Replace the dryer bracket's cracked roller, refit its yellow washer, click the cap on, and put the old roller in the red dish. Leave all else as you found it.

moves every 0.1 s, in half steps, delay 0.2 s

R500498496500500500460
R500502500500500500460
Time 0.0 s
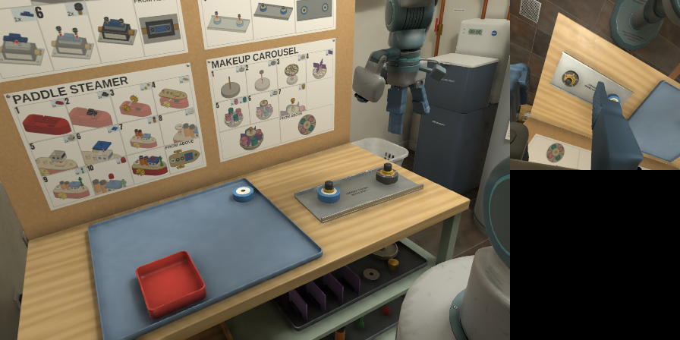C527 R577584448500600499420500440090e575465370

R500508508500502500460
R502522520500504500500
R504536532502506500460
R505552544502508500480
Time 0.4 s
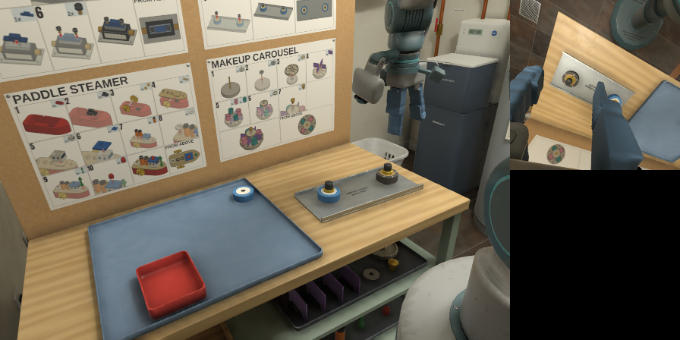C527 R578586451500600499419499441051e576467373

R507562554502510500500
R507566556502510500500
R507562554502510500500
R505554544502508500500
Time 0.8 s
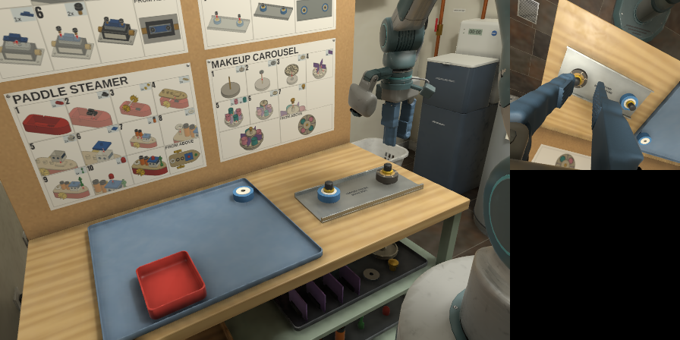C527 R579600462500600499415499447031e576477387

R504546530502506500500
R502534516
R502522506
R500510500
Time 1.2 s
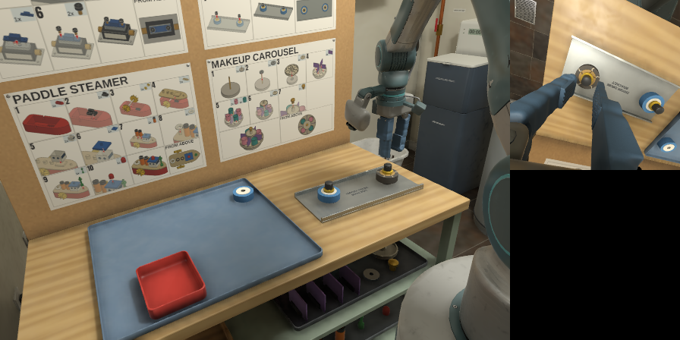C527 R580611470500600499413499451031e577486396

hold
hold
R500498496
hold
hold
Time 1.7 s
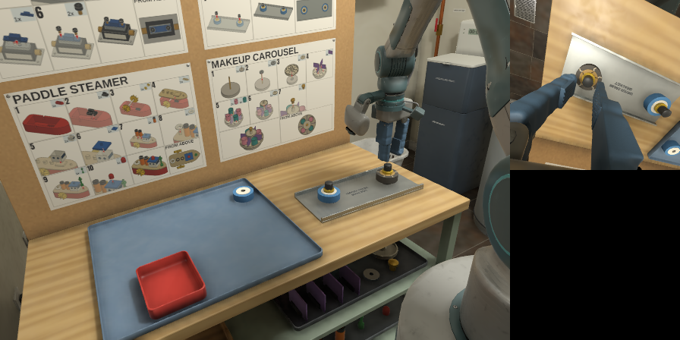C527 R580612470500600500413500451031e577486397

hold
hold
hold
R498494496
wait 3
R500506496
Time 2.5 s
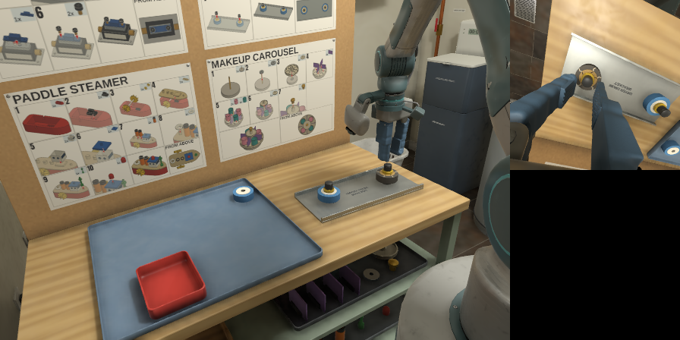C527 R580612470500600500413500451031e577486397

R500518496
R500528498
R500534500500502500500
R502528500
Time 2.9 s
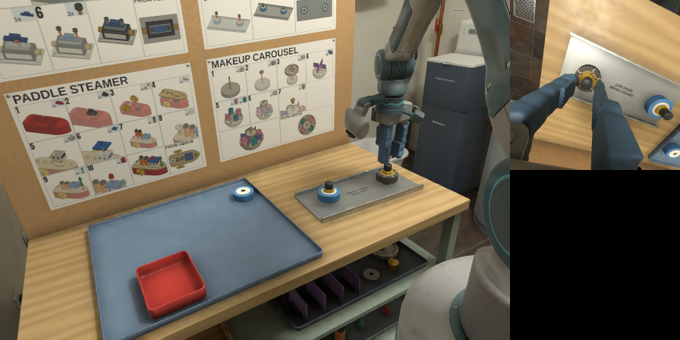C527 R580616470500600500413500451031e577488399

R504516500
R504504498
hold
hold
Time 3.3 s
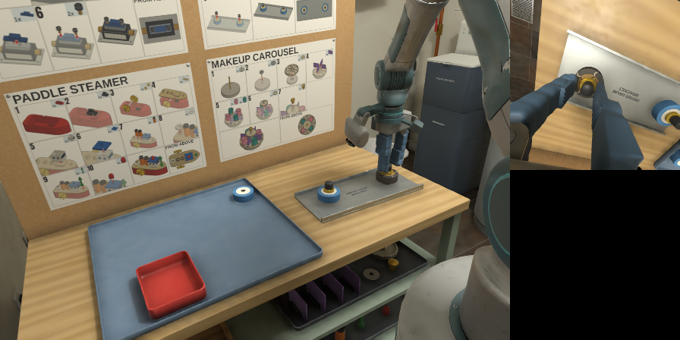C527 R581621471500600500413500451031e578491401

hold
hold
R500500498
R502502500500500500481
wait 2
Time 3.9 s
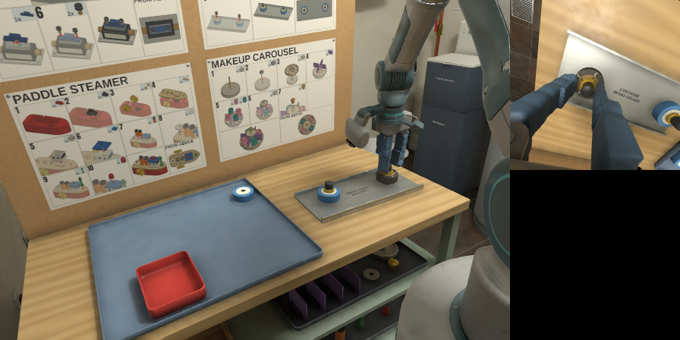C527 R581621471500600500413500451030e578491401

hold
hold
R500498498502500498500
hold
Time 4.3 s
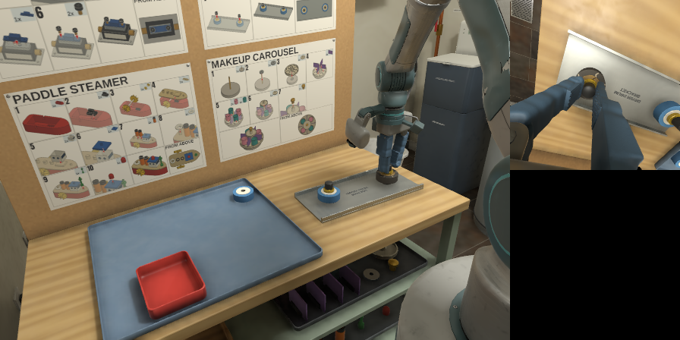C527 R581621471499600500413499451019e578491401

hold
R500492498
R500484498
R500472498
R498466496
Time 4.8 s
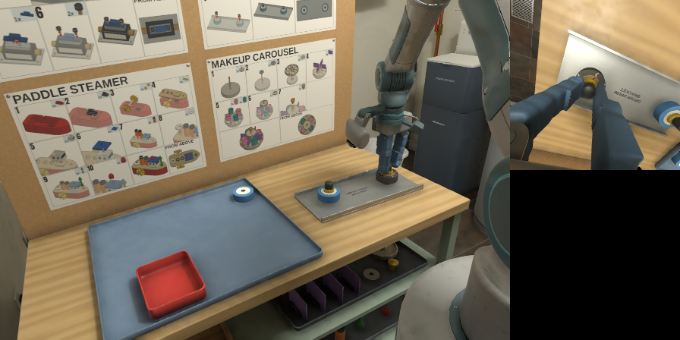C527 R581621471500600500413500451019e578491401

R498472496
R500480496
R500486498
hold
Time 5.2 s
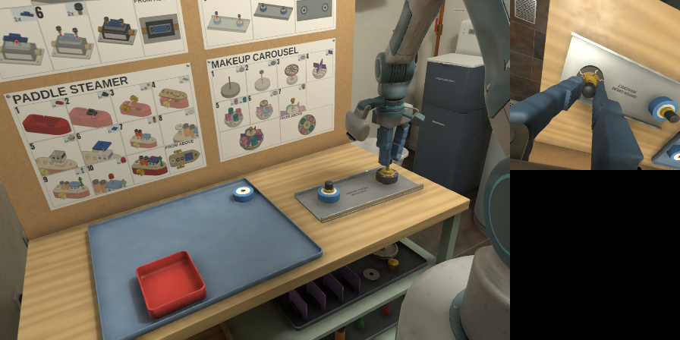C527 R581615471500600500413500451019e577488398

hold
hold
R500486498
R500476500
R498476508
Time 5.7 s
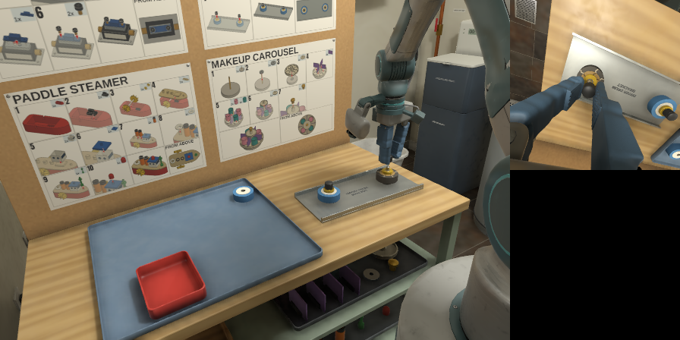C527 R581614471500600500413500451019e577487398

R496488522
R493512544
R493534562
R491548576
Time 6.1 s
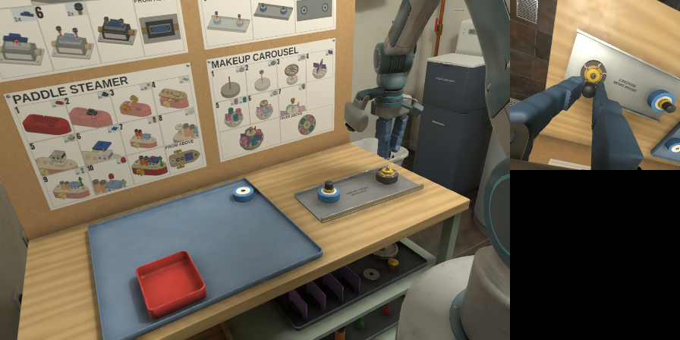C527 R580612476500600500413500451019e577490400

R491552580
R491550574
R491546560
R494540536
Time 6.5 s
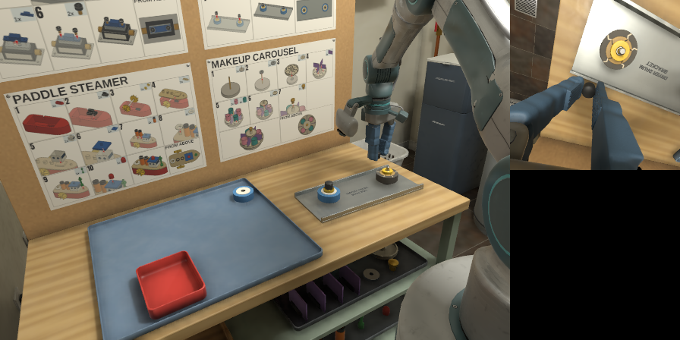C527 R579623493500600499413500451019e576508412

R496534516502498500500
R498522502
R500514498
hold
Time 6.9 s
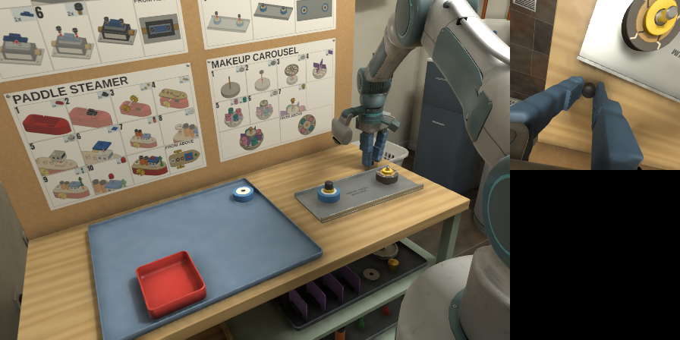C527 R578631499500600500413500451019e576518417

R500500498
hold
hold
R498496498500500500510
R500496498500500500509
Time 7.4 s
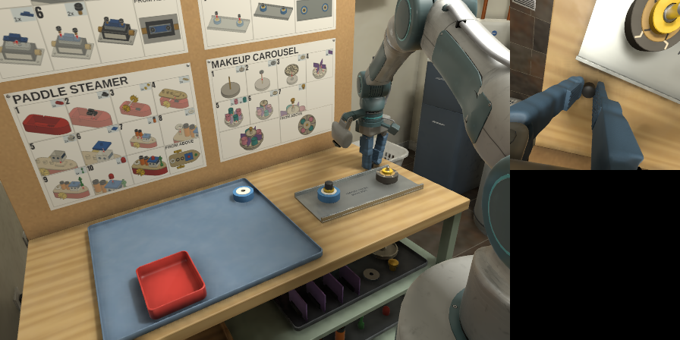C527 R578633499500600500413500451019e576518417

R500496496
R500498496
hold
hold
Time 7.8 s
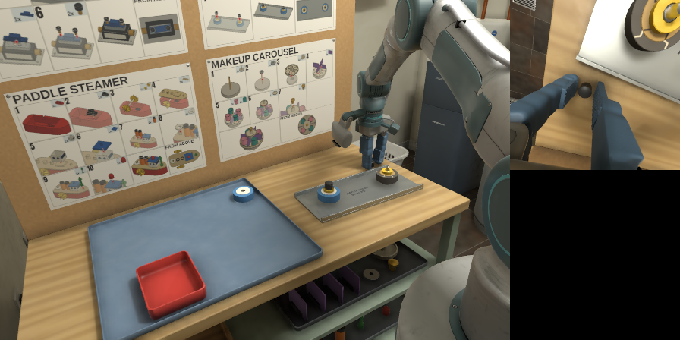C527 R578633499500600500413500451029e576518417

R498484496
R496470492
R496454478
R496444460500500500540
R497442432
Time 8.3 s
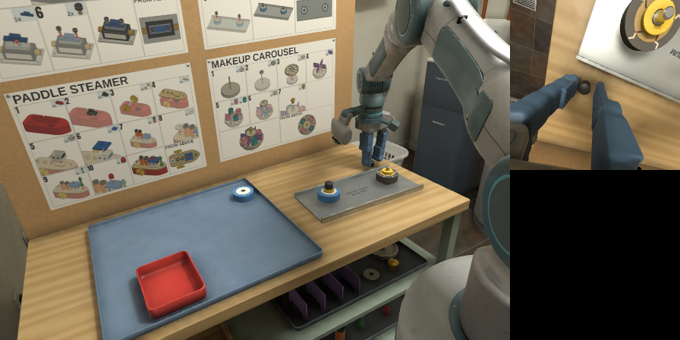C527 R577628497500600500413500451029e575513415

R497448410
R497454404
R497460410
R497476424
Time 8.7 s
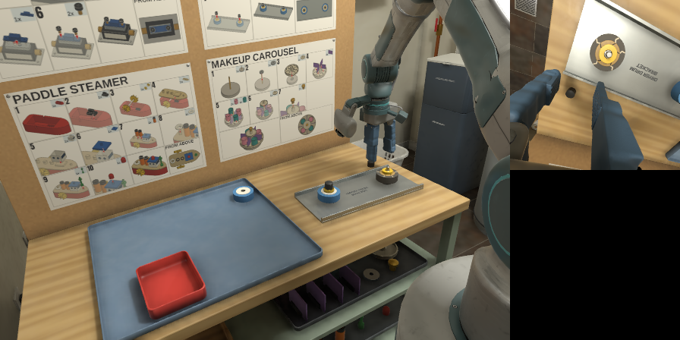C527 R577617480500600501413501451069e575494404

R497494444
R498510468
R500516486
R500512494
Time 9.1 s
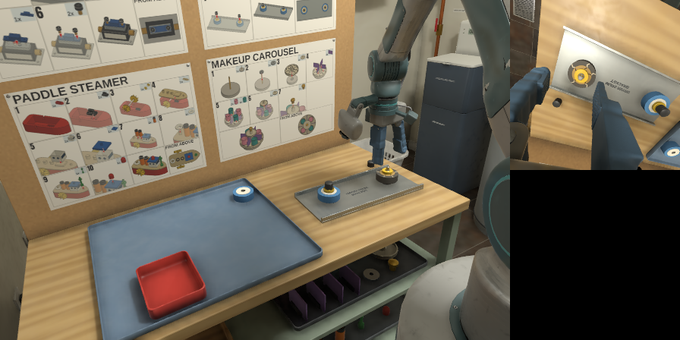C527 R576615468500600500413500451069e575487397

hold
hold
hold
R500510498
R500524498
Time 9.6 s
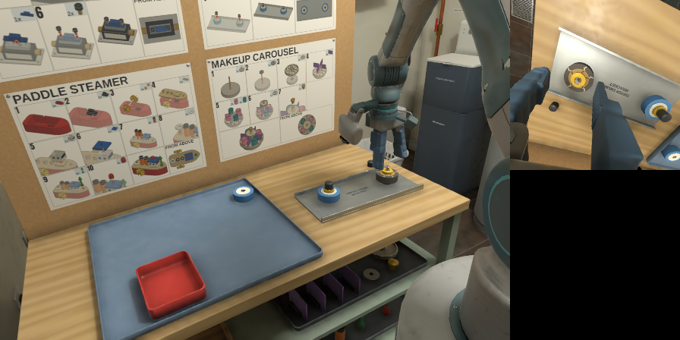C527 R576617468500600500413500451069e575487398

R502540498
R502546498
R504538498
R504522500
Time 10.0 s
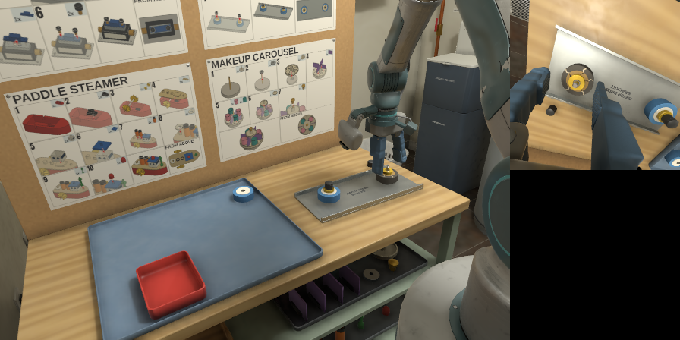C527 R576624468500600499413500451069e575492402

hold
R500500498
hold
hold
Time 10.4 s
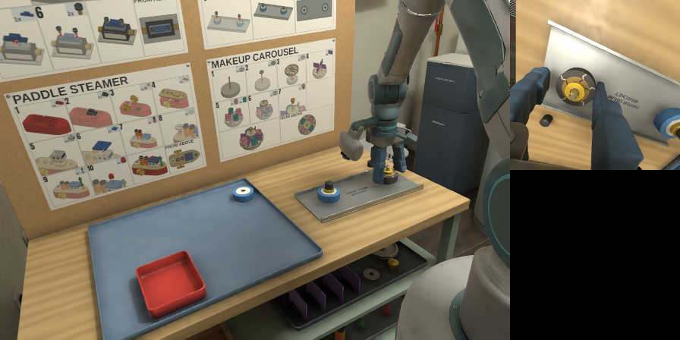C527 R577628468500600500413500451069e575494403

hold
R500496496502500500477
hold
hold
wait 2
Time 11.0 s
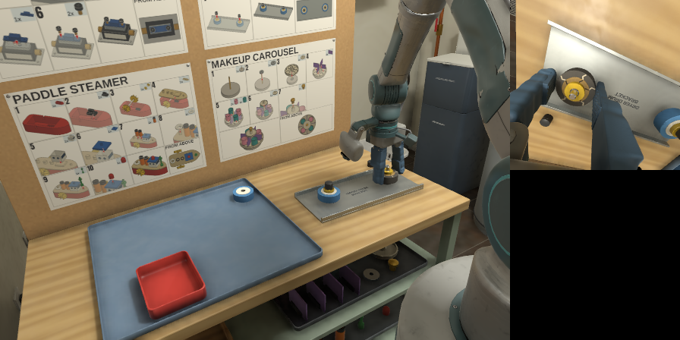C527 R577628468500600500413500451057e575494403

hold
R498484498
R498470498
R500452498
R500442498
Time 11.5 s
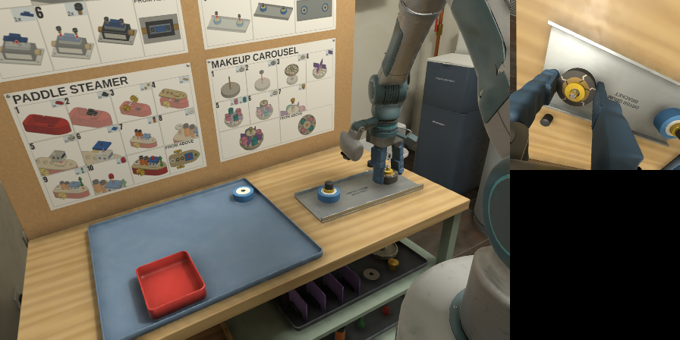C527 R577627468500600500413500451056e575492402

R500450496
R500468496
R500484498
hold
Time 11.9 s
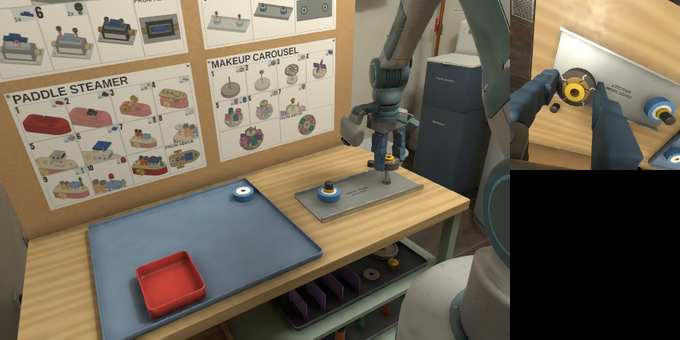C527 R577617468500600501413500451056e575487398

hold
R498484498
R498472498
R490472506
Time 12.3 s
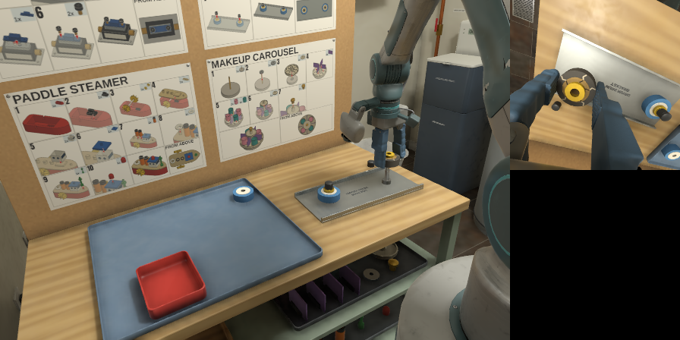C527 R577616468500600500413500451056e575486397

R478482518
R460506536
R445530549
R435546557
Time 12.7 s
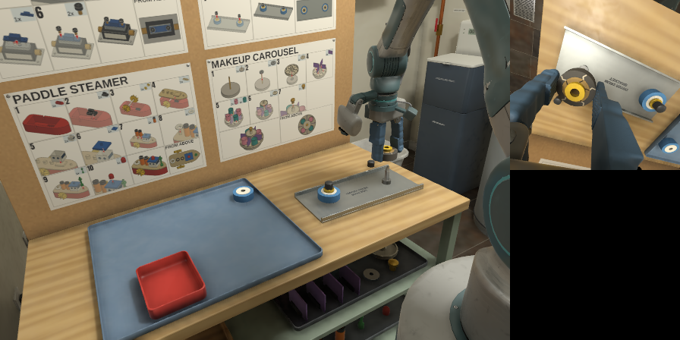C527 R574611472500600500413500451056e573488398

R431548563
R433546559
R441542551502500502500
R462538534
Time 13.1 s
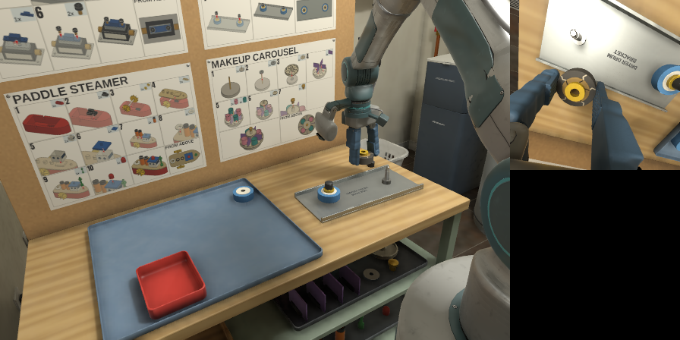C527 R562620483501600499413500451056e567499407

R480534518
R492526506
R498516500
hold
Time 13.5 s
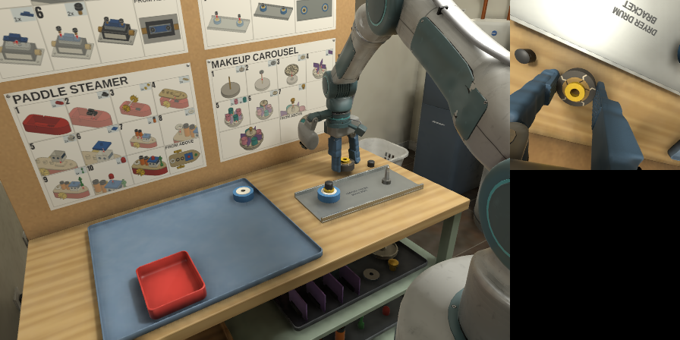C527 R553629491500600499413500451056e562511413

R500500496
hold
hold
R500496498500500500510
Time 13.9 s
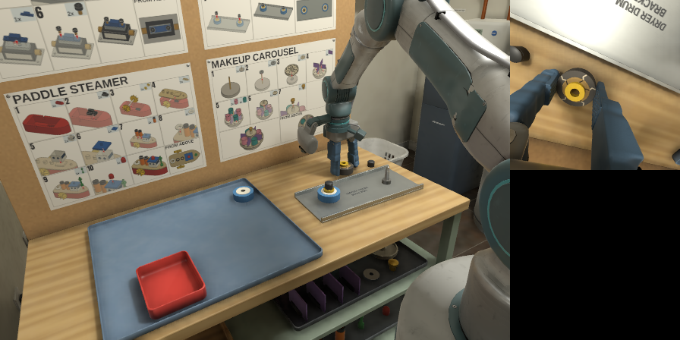C527 R552632492500600500413500451056e562513414

hold
hold
hold
hold
hold
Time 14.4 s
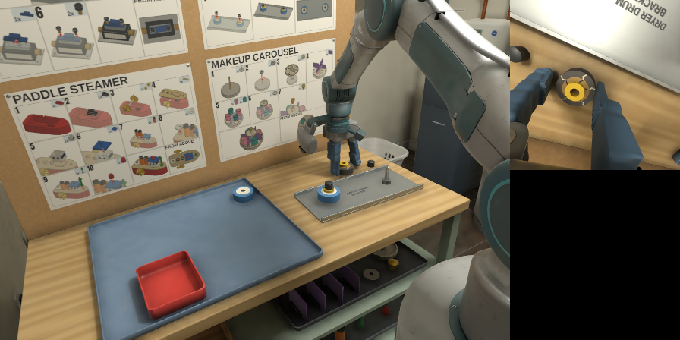C527 R552632492500600500413500451066e562513414

R498486496
R494470494
R490454492
R484448490
R480460488500492500500
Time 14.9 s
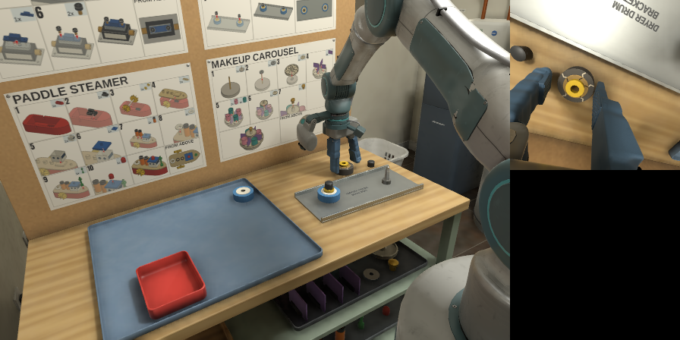C527 R551627491500600500413500451066e562509412

R476476486500482500503
R464488480500474500500
R452492473500468500500
R442494469500464500500
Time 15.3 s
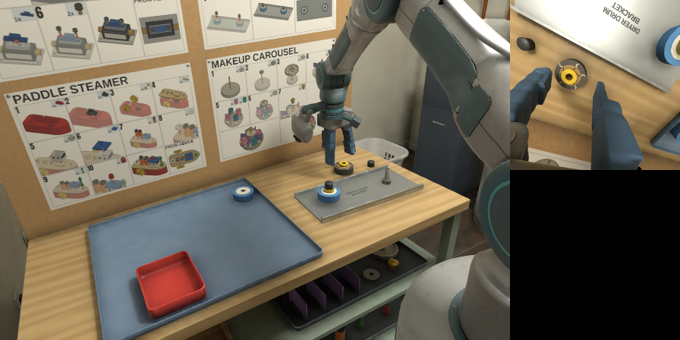C527 R547621489500600500418500443066e560505410

R438494467500462500500
R436494465500462500500
R436494465500462500500
R436494465500462500500
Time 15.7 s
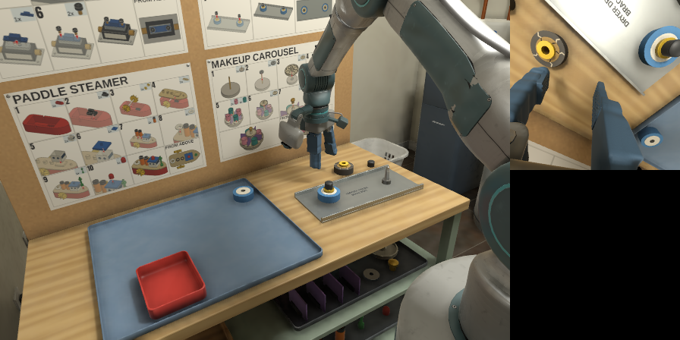C527 R533621482500600500439500421069e552502406

R436494467500462500500
R436494467500462500500
R436494467500462500500
R436494465500462500500
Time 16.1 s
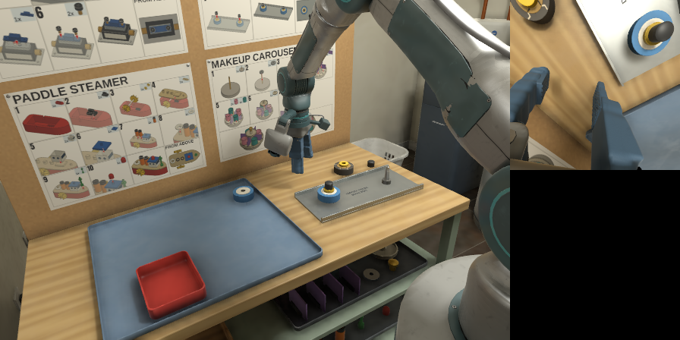C527 R519620475500600501464501407069e545499402

R436496465500462500500
R436494465500462500500
R436494467498462500500
R436494467498462500500
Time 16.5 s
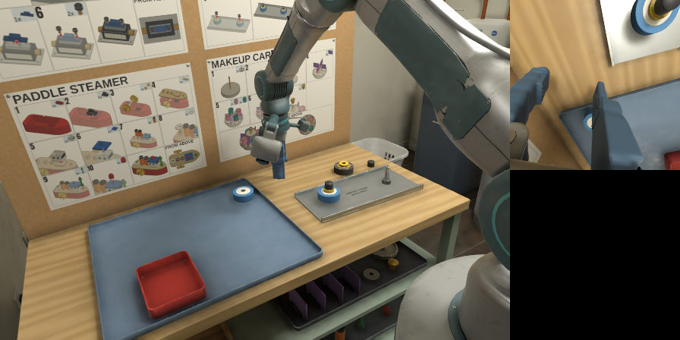C527 R505620469500600501492501400069e538498398

R438496467500462502500
R444494469500466502500
R452494473500470500500
R464500480500478500500
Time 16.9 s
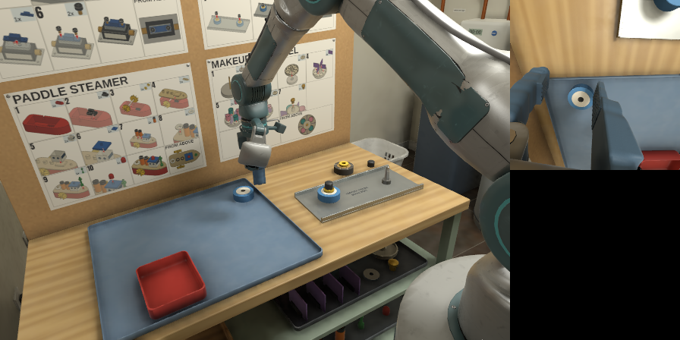C527 R492619462500600500520500402069e531499395

R474506486500484500500
R486512492500490500500
R494516494
R498510496
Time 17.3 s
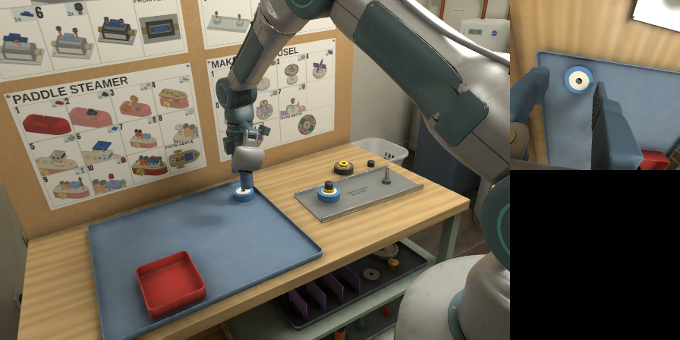C527 R486620459501600500533500406069e528500394

hold
hold
hold
hold
hold
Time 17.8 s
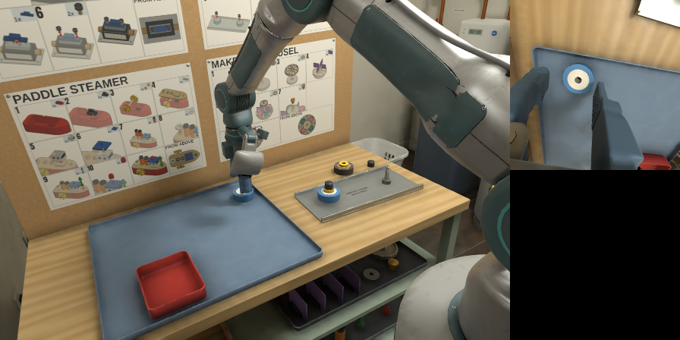C527 R485622459500600500533500406069e527501394

R502498498
hold
R502498500
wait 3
R502508498
R502518498
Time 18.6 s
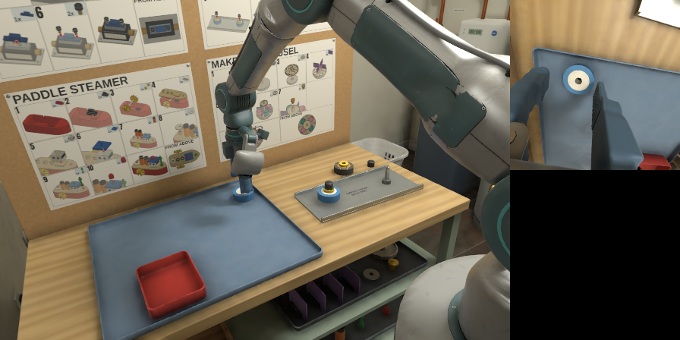C527 R486622459500600500533500406069e527501394

R500530498
R500536498
R500530500
R500516502
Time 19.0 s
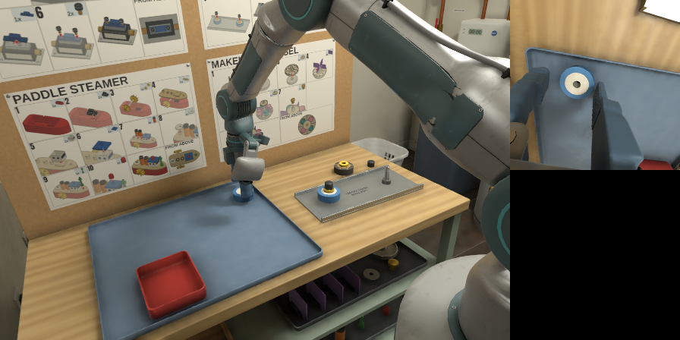C527 R486627459500600500533500406069e526503395

R500506502
hold
hold
hold
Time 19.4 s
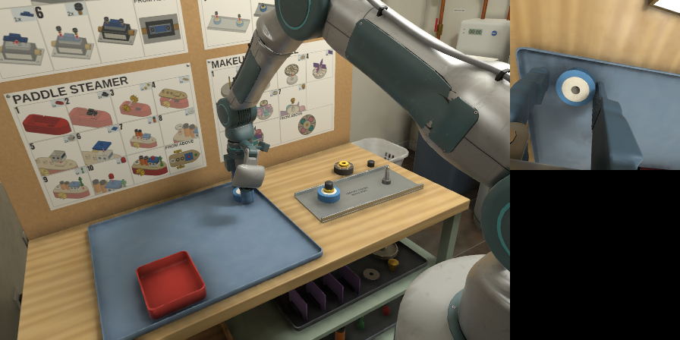C527 R486631460500600500533500406069e525507397

R500496498500500502476
hold
hold
hold
hold
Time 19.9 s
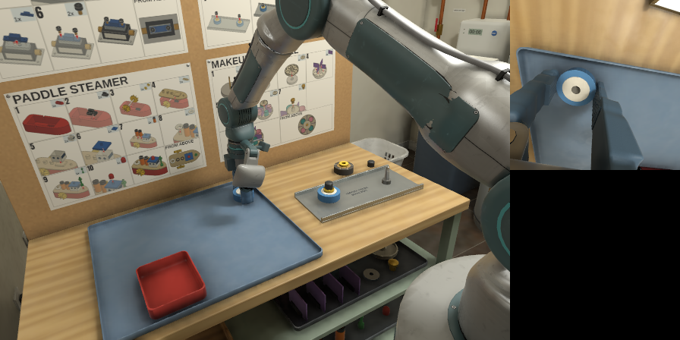C527 R485631460500600500533500406056e526507397

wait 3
R502484496
R502470498
R506448498
R512438498500502498500
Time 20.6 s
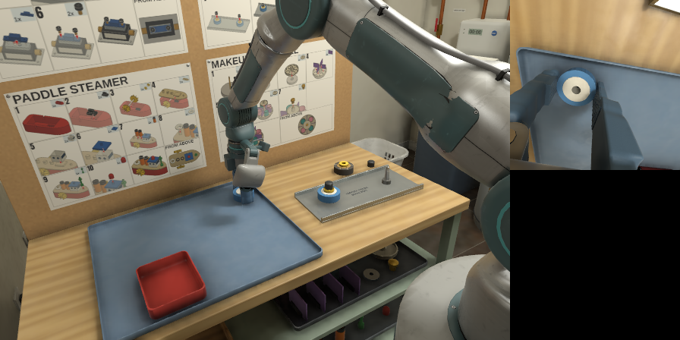C527 R485629460499600500533500406056e526505396

R522446500500506500500
R532468500500510500500
R546482505500520500500
R558486505500530500500
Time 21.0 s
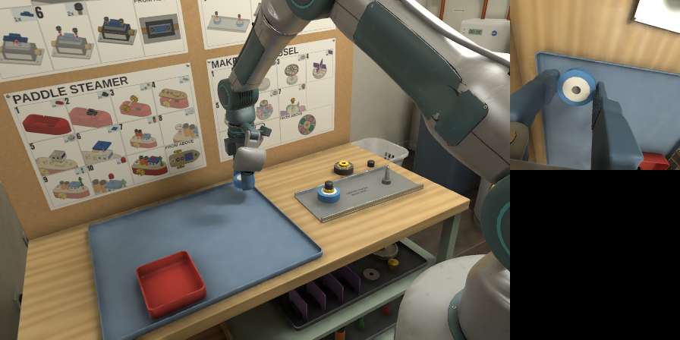C527 R489619460500600500531500405056e530498394

R572486505500536500500
R584488505500538500500
R590488507500538500500
R590488507500538498500
